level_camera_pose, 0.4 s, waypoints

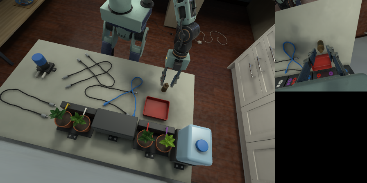R 214 623 379, -4 98 -21, 99 0 -16, 43. Base. Camera 703, 7 89 45, 100 -8 0
R553656345496598479599500484043 B500500500

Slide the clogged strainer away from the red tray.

R553656345496598479599500484013
